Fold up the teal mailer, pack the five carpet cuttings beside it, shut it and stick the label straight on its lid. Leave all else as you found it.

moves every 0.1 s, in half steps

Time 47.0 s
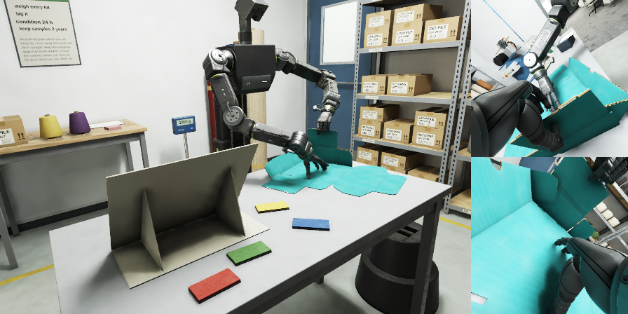C517 R576623564505600502574495567081t484480591i520608593m491612598r483613590l467605570e496558575 L596588602492599487553515583020t513489591i515449592m505464562r492467556l482468550e628529695

Li501505500
Li500505500
Li500505500
Li500505499
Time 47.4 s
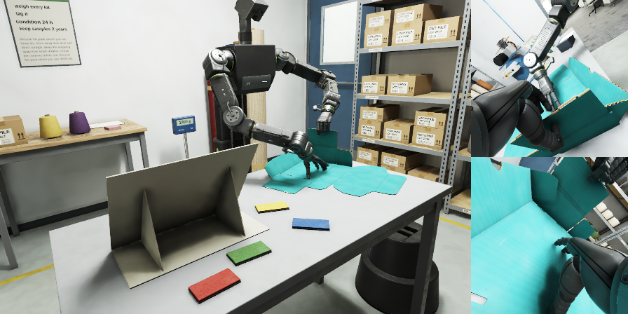C517 R576623564505600502574495567081t484480591i520608593m491612598r483613590l467605570e496558575 L596588602492599487553515583017t513489591i516455592m506464562r492467556l482468550e628529696

Lt500497500i501502499
Lt500491499i501506496m500500498r500500498l500499499
Lt501485497i502510492m500500497r500500497l500500498
Lt502482495i503512490
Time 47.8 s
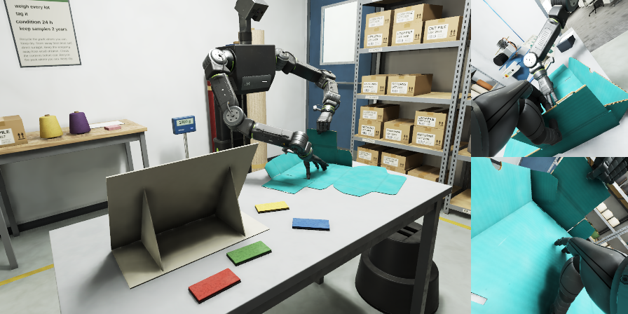C517 R576623564505600502574495567081t484480591i520608593m491612598r483613590l467605570e496558575 L596589602492599487553515583002t514479590i517463586m506464560r492466554l482467549e628529696

Lt501487496i502508494m500500497r500500497l501500498
Lt502483493i502512494l501499498
L501502498i503513493r500500498
Lt503484491i503513491m500500497r500500498l500500498
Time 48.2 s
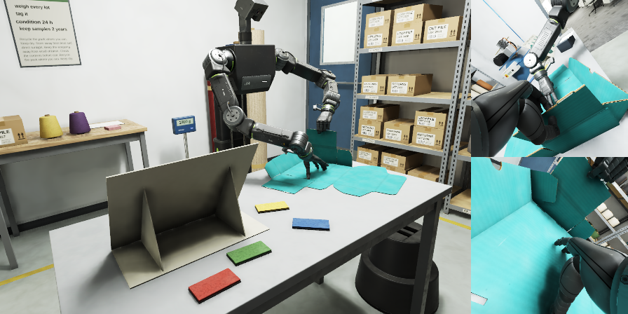C517 R576623564505600502574495567081t484480591i520608593m491612598r483613590l467605570e496558575 L596588602492599487553515583000t514475592i517463588m506463558r492466551l483467546e628529696

L503506499t503483489i503513489r500500498l500500498
L509510508503500499500m500500497r500500498
L520514519505500498500
L527518529m500500498r500499498l500499498
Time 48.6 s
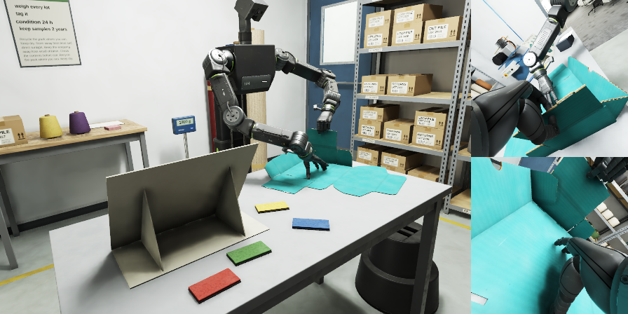C517 R576623564505600501574495567081t484480591i520608593m491612598r483613590l467605570e496558575 L598588604493599489553514583000t514475592i517463588m506463554r492467549l482467545e628528696

L530524532503500497500
L530532532503500499500
L528538531i503513492m500499499r500499499l500499499
L525544528
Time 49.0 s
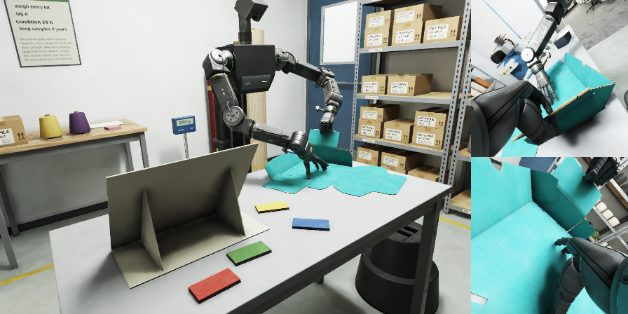C517 R576623564505600501574495567081t484480591i520608593m491612598r482613590l467605570e496558575 L602591609494599490554512584000t514475592i518464585m506462553r492465547l482465543e628526700

L520546524503500499500i502512495
L517548520505500498500
L513546516506500496500i502510496r499499500
L509536510
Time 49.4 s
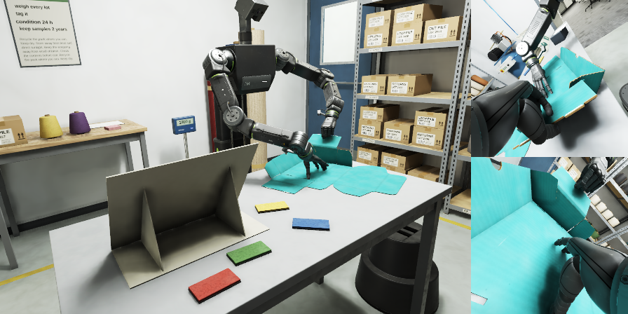C517 R576623564505600502574495567081t484480591i520608593m491612598r483613590l467605570e496558575 L605598612495600492554510584000t515475592i519468582m506462553r492465547l482465543e627527701

L504524506t501483487i501506500
Li500504503
Lt501482488i500504502
hold
hold
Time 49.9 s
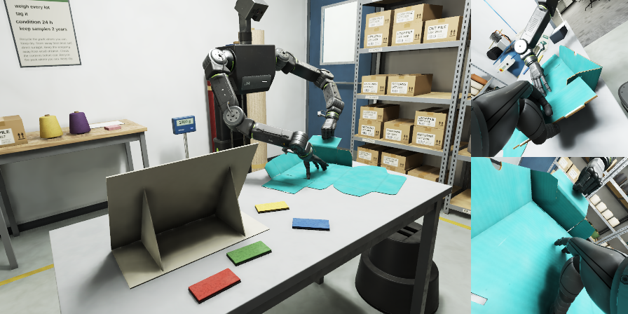C517 R576623564505600502574495567081t484480591i520608593m491612598r482613590l467605570e496558575 L606599613495600492554509584000t515474591i519469580m506462553r491464547l482465542e627528701

L508506512506502496500
L517504522512502492500
L526502531517502490500
L529500534518500488500
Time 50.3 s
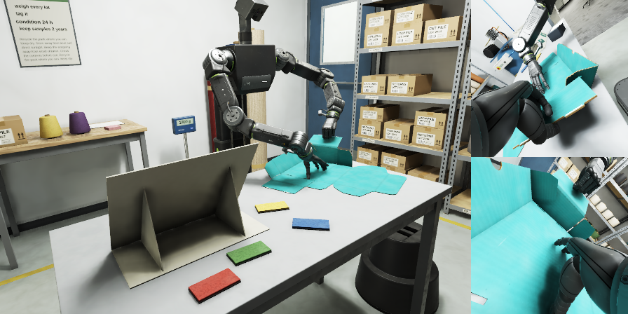C517 R576623564505600502574495567081t484480591i520608593m491612598r482613590l467605570e496558575 L608599616497600496554505584000t515474591i519469580m506462553r491464547l482465542e627526702

L532500537519500486500
L531498535519500486500
L521500522515500489500
L511500509
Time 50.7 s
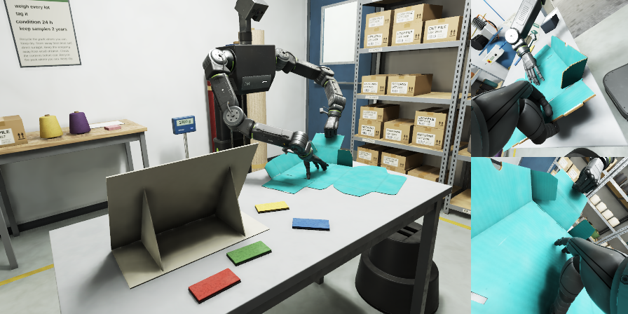C517 R576623564505600502574495567081t484480591i520608593m491612598r482613590l467605570e496558576 L612599621504600506554493584000t515473592i519470579m506462553r491464547l482465542e628524704

L502500501506502496500
L497502497t502483487i500502504
hold
hold
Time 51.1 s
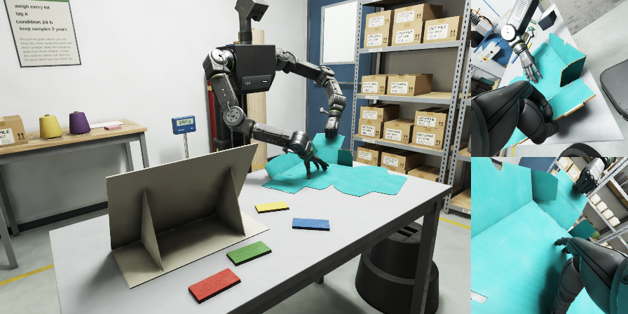C517 R576623564505600501574496567081t485480591i520608593m491613597r482613590l467605570e496558576 L613600621505599509554490583000t515472592i520472578m506462553r491464547l482465542e628524703

hold
L501504503512500492500i499500506
L507508505524500484500
L512510507534502477500t502482488i499501505
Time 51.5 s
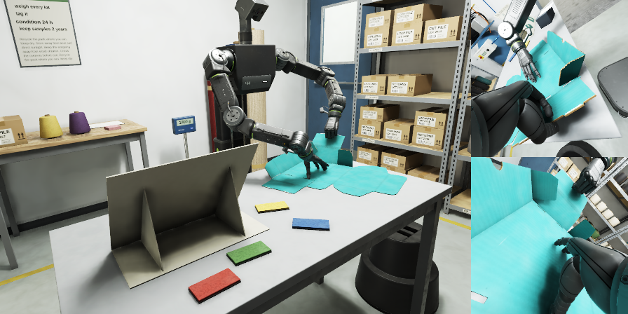C517 R576623564505600501574496567081t484480591i520608593m491613597r482613590l467605570e496558575 L613600622508599513554484583000t515472591i519472578m506462553r491464547l482465542e628525701

L514512508537502474500e509506454
L514514508540502473500
L515516506540500473500
L513516505537500474500
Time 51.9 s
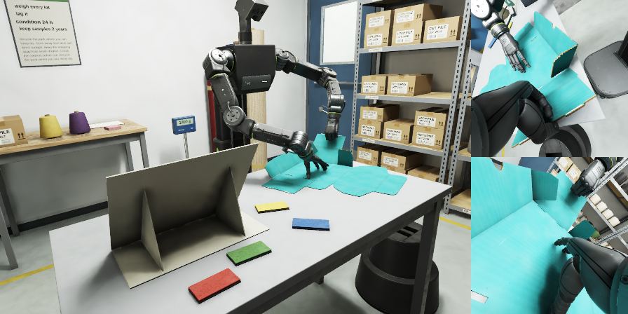C517 R576623564505600501574496567081t484480591i520608593m490613597r482613590l467605570e496558576 L615602624521592532551461577000t515472591i519473578m506462553r491464547l482465542e629526694

L511514505534500477500
L506512502525500482500
L502510501518502488500
L501508498513502490500
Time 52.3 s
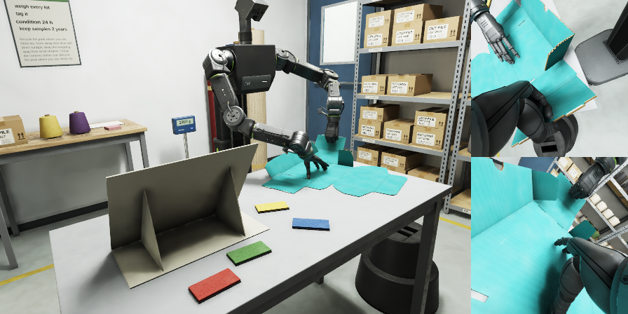C517 R576623564505600501574496567081t484480591i520608593m490613597r482613590l467605570e496558576 L617603625530584545546446570000t515471591i519473578m506462553r491464547l482465542e629528688

L499506497509502493500
L499504497
L499502497505500498500
hold
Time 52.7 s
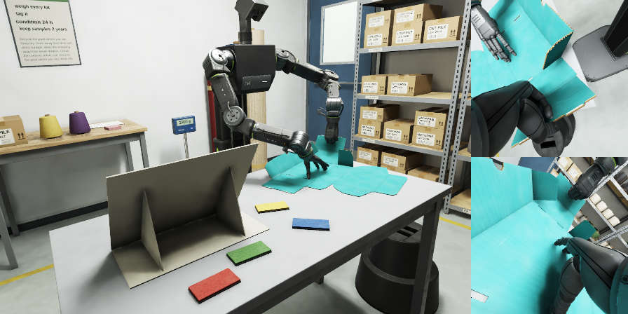C517 R576623564505600501574496567081t484480591i520608593m490613597r482613590l467605570e496558576 L617604625532581548545442568000t515472591i519473577m506462553r491464547l482465542e629529686

hold
hold
L492496483495502502500
L481490468491502507500
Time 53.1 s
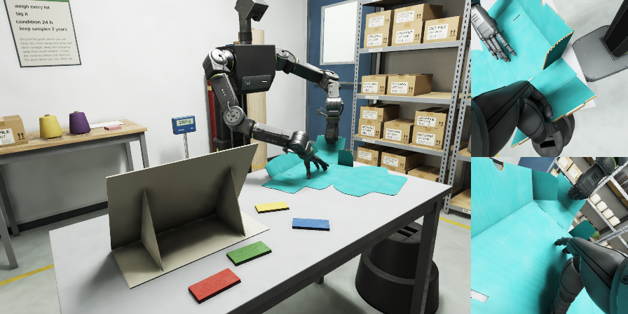C517 R576623564505600501574496567081t484480591i520608593m490613597r482613590l467605570e496558576 L617604625532581549545442568000t515472591i519473577m506462553r491464547l482465542e629529685

L473488456485502509500
L467490451485502511500
L462494447484502513500
L461498444484500513500
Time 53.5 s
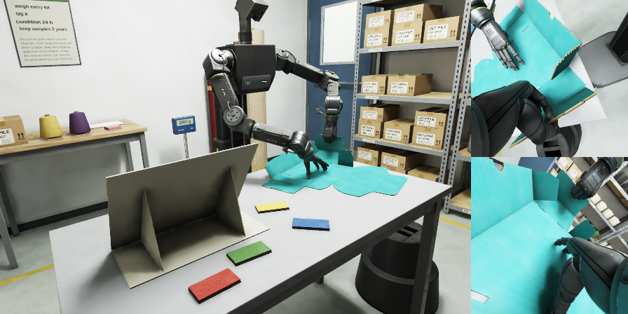C517 R576623564505600501574496567081t484480591i520608593m489613597r481613590l467605570e496558576 L612602619528586542548449572000t515476594i520474577m506462553r491464547l482465542e628530684

L461500444484500513500t503478484i499498508
L462504447485500511500t503476482
L472504460t503474480i499501505
L483504473i500504502
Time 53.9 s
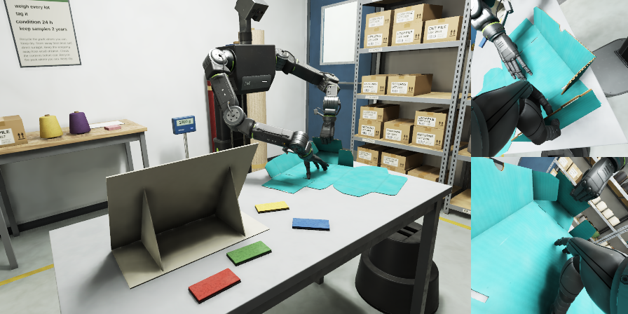C517 R576623564505600501574496567081t484480591i520608593m489613597r481612590l467605570e496558576 L606602611524590536550457575001t515478595i518466586m506462553r491464547l482465542e627533680

Lt503476482i503510492
Lt502480486i505515482
hold
L500502496t502481487i505515481
L501500498497500503500t501485492i503513487
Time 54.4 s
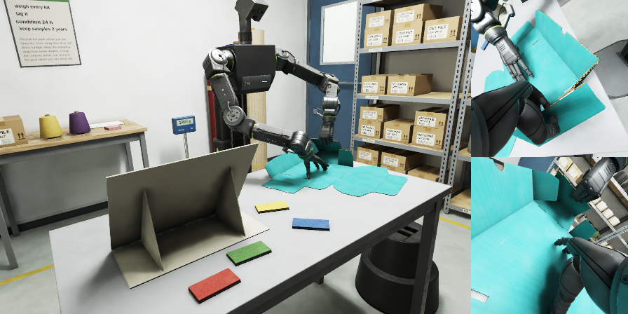C517 R576623564505600501574496567081t484480591i520608593m489613597r481613590l467605570e496558576 L605602610524591534551458575000t515475593i517463590m506461552r491464547l482465542e627533679

L507492505485500511500t500494498i501505496
L514482513474498519500t500501500i500499500
L516478518466498523500t500501500i500498501
L517478520466498523500t500501499
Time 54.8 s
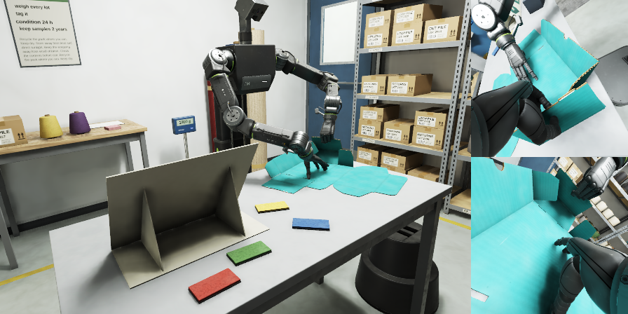C517 R576623564505600501574496567081t484480591i520608593m489613597r481613590l467605570e496558576 L606600611517595525554470579002t516477593i517463590m506462552r491464547l482465542e628531686

L516482518470500520500t500502499i500497501m500499500
L513486514475500518500t500504499i499493502m500500502r500500501l500501501
L511490511476500516500t499507499i498485501m500501505r500502503
R494516504 L511488511478500515500t498511498i497481501m500502507r500502505l500501503
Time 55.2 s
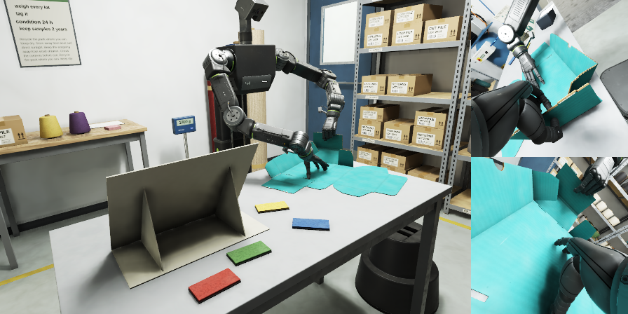C517 R576623564505600501574496567081t484480591i520608593m489613597r481613590l467605570e496558576 L608598613507599510556488582010t515481592i516455592m506462554r491465548l482466543e628528696

R494508504 L511478511479500513500t497513498i497480499m500501507r500501503
R494496504 L509464510482500512500t498508499i498485499r500500502l501501505
R494472504 L504446506487498510500t499501499m499500503r500500502
R497442503t497500499 L498432499491498507500t500497500l500500503
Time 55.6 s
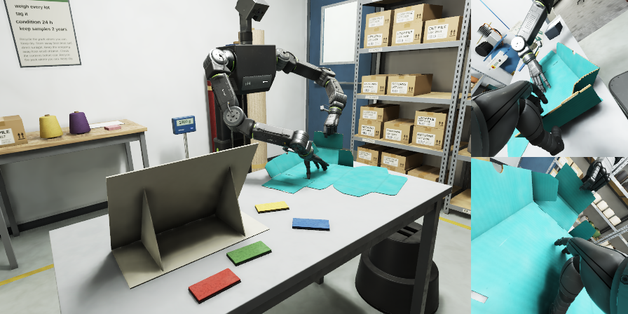C517 R576622564503600501574497567081t486481592i520608593m490610599r482611591l467605570e495558575 L610593614500600500556500583030t513492591i513434591m506463561r491466552l482467548e628525702

R499406502498502504500m497492503 L487430486495494502500m500500501r500500502
R503378503499504502500t497498498m496497501e474472454 L479436472497492501500t500498500r500500502l500500501
R505364504499506502500e474452434 L471444461500490500500
R505364504502506501500t500495497e479436426 L470452457503490499500
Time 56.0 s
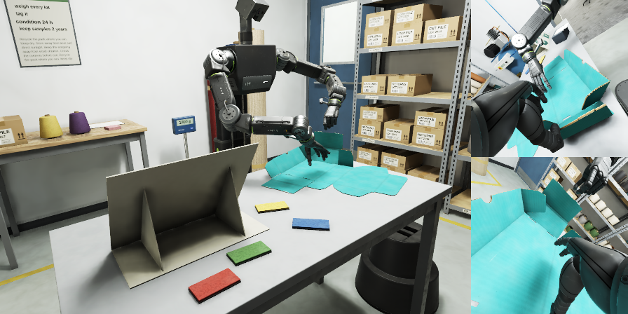C517 R577605564502600500575499566081t483486594i520608593m490602603r484611591l467605570e490555569 L608583611499600498553503585027t513488591i513433591m505463562r491466555l482467549e629522702

R503400503e488446443 L477466466503492499500r500500501
R498442504
R497476503502502501500
hold
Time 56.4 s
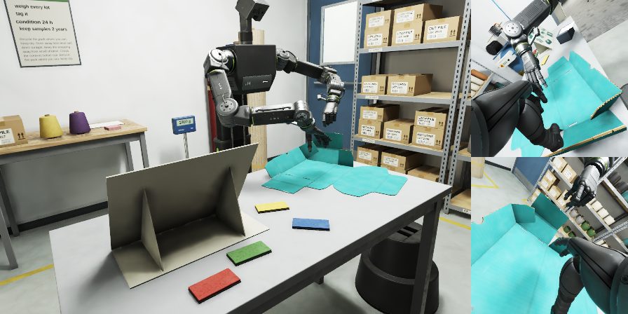C517 R578593565501600501577499564081t483480590i520608593m490602604r484611591l467605570e488548562 L605579606499600499550501587027t513488591i513433591m505463562r491466555l482467550e630523698

R497496501 L496498500
hold
hold
hold
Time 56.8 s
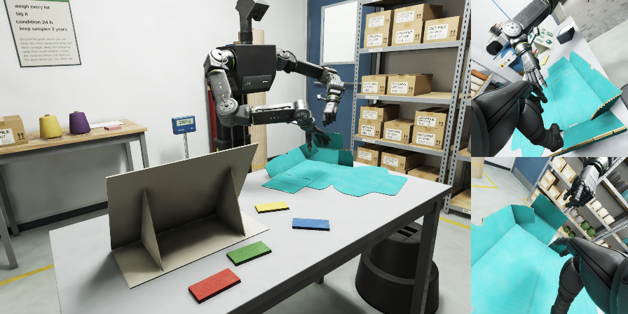C517 R578592565501600501577499564081t483480590i520608593m490602604r484611591l467605570e488548562 L605579606499600499550502587027t513488591i513433591m505463562r491466555l482467550e630523698

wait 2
L495498502
hold
R496500498
L496500500
hold
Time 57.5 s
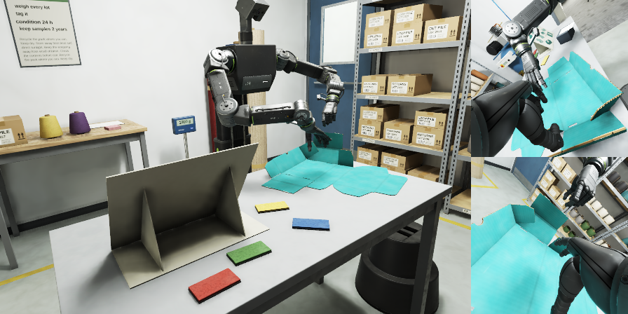C517 R577593564501600501577499564081t483480590i520608593m490602604r484611591l467605570e488548562 L604579606499600499550502587027t513488591i513433591m505463562r491466555l482467550e630523698

hold
R497498501
B501498505
B504491518
B508482535
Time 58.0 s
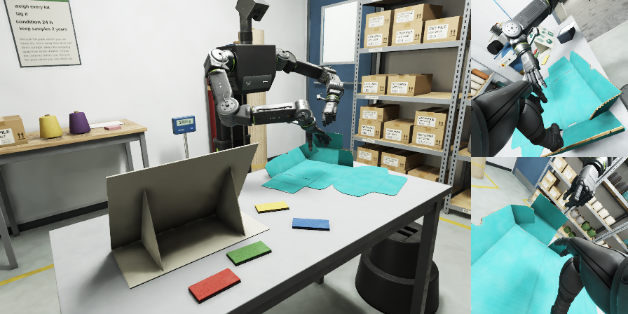C517 R579592565501600501575499566081t483480590i520608593m490602604r484611591l467605570e490548560 L605579608499600499548502588027t513488591i513433591m505463562r491466555l482467550e628523699

B511474550
B513470558
R496500498 B514470559
B512473552
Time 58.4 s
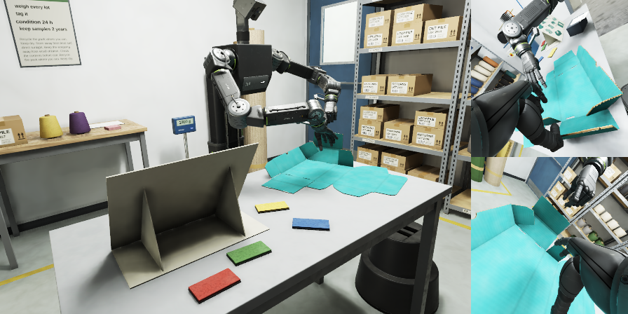C517 R588592565501600501564498577081t483480590i520608593m490602604r484611591l467605570e501548547 L606579612499600499533501594027t513488591i513433591m505463562r491466555l482467550e615523707

B509480539
B505490522
hold
hold
